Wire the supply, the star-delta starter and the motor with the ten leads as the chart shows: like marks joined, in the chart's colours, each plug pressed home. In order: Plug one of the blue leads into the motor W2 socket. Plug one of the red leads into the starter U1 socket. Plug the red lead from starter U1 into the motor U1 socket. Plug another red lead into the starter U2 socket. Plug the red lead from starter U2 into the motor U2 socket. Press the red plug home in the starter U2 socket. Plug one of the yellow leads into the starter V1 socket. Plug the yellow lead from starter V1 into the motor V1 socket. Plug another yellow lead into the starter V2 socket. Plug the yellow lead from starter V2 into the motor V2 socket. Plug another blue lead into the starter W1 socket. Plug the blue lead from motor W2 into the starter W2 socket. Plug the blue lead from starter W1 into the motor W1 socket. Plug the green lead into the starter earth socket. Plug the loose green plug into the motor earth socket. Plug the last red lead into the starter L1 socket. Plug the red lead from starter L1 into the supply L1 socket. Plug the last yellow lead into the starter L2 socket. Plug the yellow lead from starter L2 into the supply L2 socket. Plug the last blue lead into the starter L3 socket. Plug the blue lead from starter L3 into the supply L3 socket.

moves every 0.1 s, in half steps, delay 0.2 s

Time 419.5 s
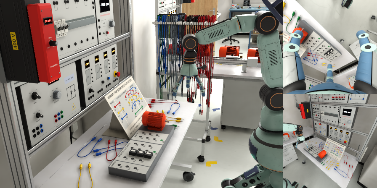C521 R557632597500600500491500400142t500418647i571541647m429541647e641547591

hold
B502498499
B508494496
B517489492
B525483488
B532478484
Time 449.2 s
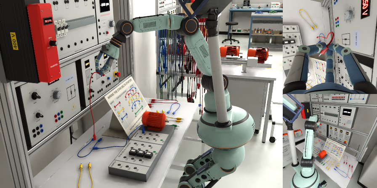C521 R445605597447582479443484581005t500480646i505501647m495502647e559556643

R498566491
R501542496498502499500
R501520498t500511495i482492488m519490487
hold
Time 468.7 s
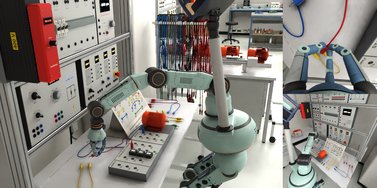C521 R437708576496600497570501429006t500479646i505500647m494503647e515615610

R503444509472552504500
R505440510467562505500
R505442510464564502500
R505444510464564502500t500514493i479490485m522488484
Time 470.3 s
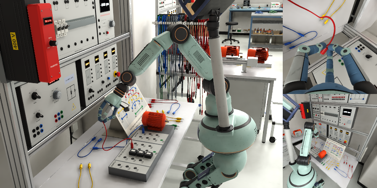C521 R446661585441574468434433466004t500480646i504500646m494503647e547562630

R555476525463552506500
R558486523461552505500
R563494525457556504500
R568506522455560503500
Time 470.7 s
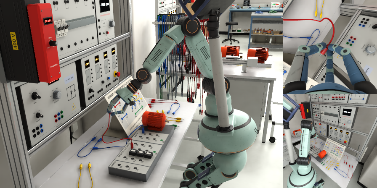C521 R457653591427564478432428516004t500480646i504500646m495503647e560554633

R571518519457560504500
R570532517462562503500
R569542514465564504500
R569552514471566506500
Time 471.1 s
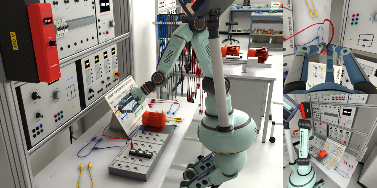C521 R474655597418557495456443569004t500480646i504500646m495503647e568551632

R571558515476570510500
R568568518484570518500
R563576525494566527500
R554582531501560540500
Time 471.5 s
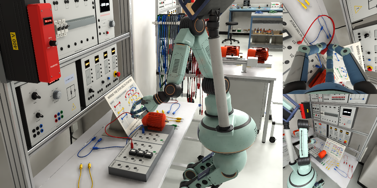C521 R487664602418554520495458591004t500480646i504500646m495503647e563554623

R541586537504552551500
R522590544503540553500
R499586546503526547500
R484568541502514530500
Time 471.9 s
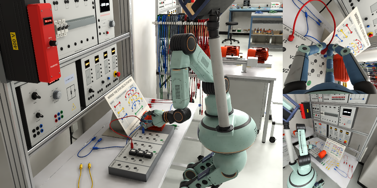C521 R499680610423532555546468583004t500480646i504500646m495503647e546576595

R478546531
R484524518499500502500t500516493i477489483m524486482
R494510507t500511495i482493488m518490487
hold
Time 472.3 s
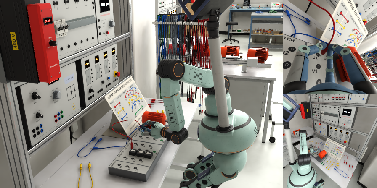C521 R496695619425514565562480576004t500480646i504500646m495503647e532601587

hold
hold
hold
R493506502
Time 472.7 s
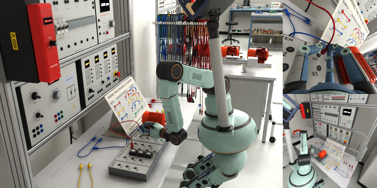C521 R496695620425514564562480576005t500480646i504500647m494503647e532601587

R486512504
R488514505
R494510505
R499506504
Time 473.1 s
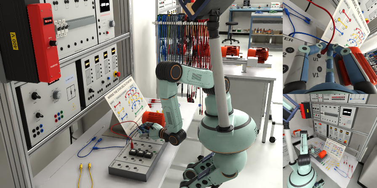C521 R494697620425514565562480576005t500480646i504500647m494503647e530603588

R499504504
R499504502
R502504501
hold
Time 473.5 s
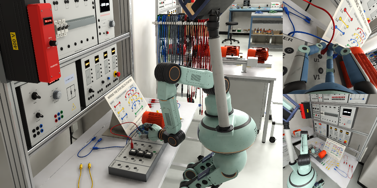C521 R493698621425514564562480576005t500480646i505500647m494503647e529604588

hold
hold
hold
hold
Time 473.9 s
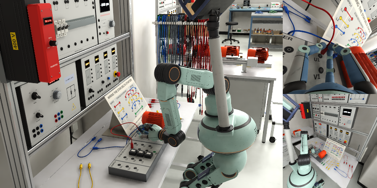C521 R494699621425514564562480576005t500480646i505500647m494503647e529604588

hold
R499502502
hold
R499504502i482492488
Rt500513494i480491486m521488485
Rt500515493i477490484m522487483
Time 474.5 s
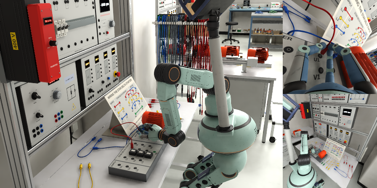C521 R494699621425514564562480576005t500480646i505500647m495503647e529605588

Rt500517492i475489481m524486481
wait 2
R500504500497500497500t500522488i470486474m530483474
R500504500495500494500t500523487i469485472m531482472
R502504501495500494500i468485472
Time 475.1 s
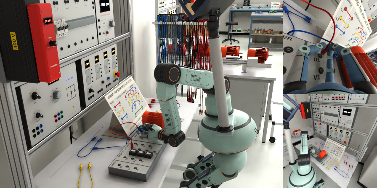C521 R493699621425514564562480576004t500480646i505500647m495503647e529604589

R504504501495500494500
R506506502493500489500
R506508500489500486500
R508508500493500489500
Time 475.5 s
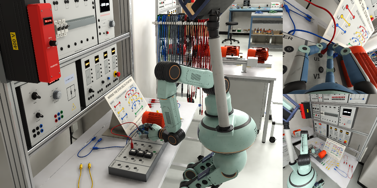C521 R494699621425519564561481577004t500481645i505500647m496503647e530601590

R508508502494500492500
R501508502493500489500
R499504502491500487500
R499504502493500489500
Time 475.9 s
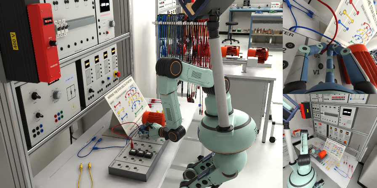C521 R495700621427528562560482578003t500481645i504500646m495503647e531596592

hold
hold
Rt500519490i472487477m528484476
Rt500515493i477489482m523487482
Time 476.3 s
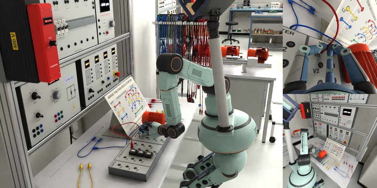C521 R495700621428534561559482579003t500481645i504500646m495503647e532594593

R498506499t500511495i481492487m518489487
R498510501497500495500t500506498i486495492m513492492
R497514503491500487500t500504499i489496494m510494494
R497518503489500486500t500505498i487495493m511493493
R495520503t500506498i485494491m512492492
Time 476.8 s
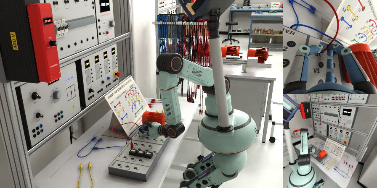C521 R495701621430538560558482579005t500481645i507501648m496504647e532592595

R493520502497500495500t500507498i482492490m512491492
Rt500508497i479491488m511491492
Rt500508497i477489487m511490491
R494512505t500509496i476489485m512490490
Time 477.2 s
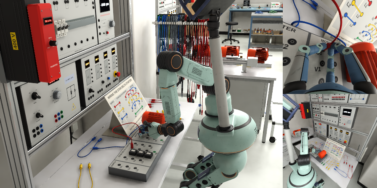C521 R496703621431541559558483580006t500482645i511504649m500504646e532591595

Ri475488485m513489490
R494508505t500510496i474487484m514489489
R494502505t500511495i473487483m515488488
R495500503t500512495i473486482m516488487
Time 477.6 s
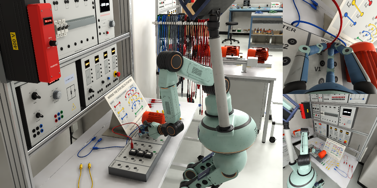C521 R496703621431542559558483580006t500482645i511504649m500503645e532591596

Rt500513494i473486481m518487485
Rt500514493i472486480m519487484
hold
Rt500515492i470485478m521486482
hold
R501502498t500517492i469484476m523485480
R503502497t500517491i468484475m523485479
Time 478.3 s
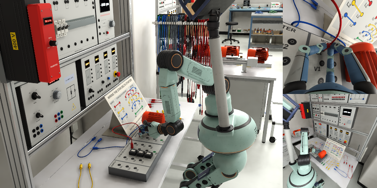C521 R496702621431542559558482580005t500482645i509503649m499503645e533590596

Rt500518491i467483474m523485479
R500506500t500519490i466483473m524484478
R500510500t500520489i465483471m524484476
R500514500t500521489i464482470m525484476
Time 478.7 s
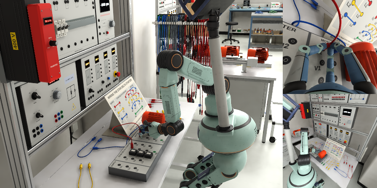C521 R496702621431542559558482580004t500482645i510503649m500502645e533590595

R500516500t500521488i463482469m525483475
R500514500t500522487i463481468
Rt500523487i462481467m525482474
Ri461480466m525482473
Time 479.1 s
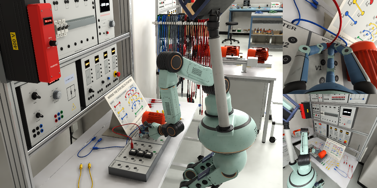C521 R496704621431542559558483580005t500482644i510503649m502502644e532592595

Rt500524486i460480464m526481471
hold
Rt500525485i459479462m527480469
R498512499i459479461m528480468
Rt500526484i458478460m528480467
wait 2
R500506500
R500502500
R498502499
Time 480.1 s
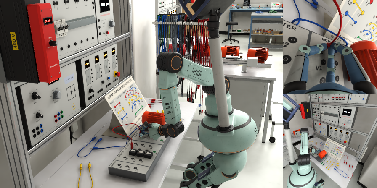C521 R496704621431541559558483580005t500483644i510503649m503503644e532592594

hold
hold
Rt500493499i489496492m494504504
Rt500487498i500502498
Rt500489496m489507506
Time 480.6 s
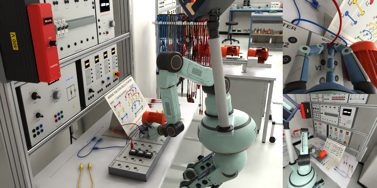C521 R496704621431542559558482580004t500483644i509503649m502502644e532592595

R498502499t500484499m492505504
Rt500494502i498500499m498501501
Rt500499503i499501498m502499499
Rt500504502
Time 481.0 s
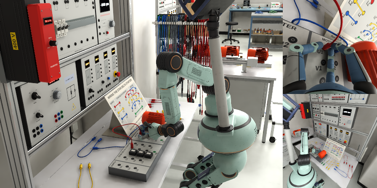C521 R496704621431542559558482580021t500467641i511506648m493508650e532592595

Rt500504501m502499499
Ri500501499
hold
Rt500500501m500499499
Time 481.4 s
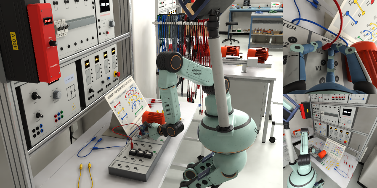C521 R496704621431542559557482580018t500470645i510507645m495507649e532592595

Rt500498502m499499499
R502500499t500497502m498499499
R507492496t500497501m497499499
R515482492
R521466485
R522454482
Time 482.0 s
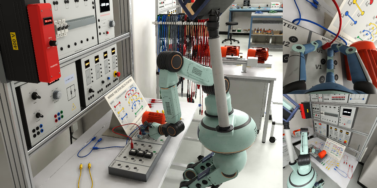C521 R497703620431542559557482580020t500467646i510507645m493505647e533591595

R516446488
R505440504496502499500
R486430533485506495500
R467418561476512495500
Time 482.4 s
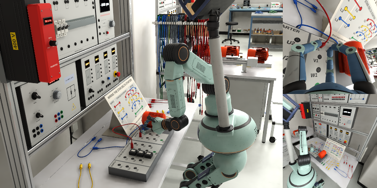C521 R501692618431543559557483580021t500467646i510507645m492505647e540582595

R457416581473512498500
R453422586475510501500
R453424588476506503500
R453428586481502507500
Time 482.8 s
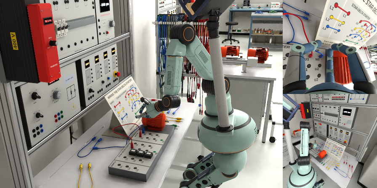C521 R492673634437556554564497577021t500467646i510507645m492505647e554558624

R453428586486498511500
R455430589490494512500
R464436594495494509500
R474442603501494504500
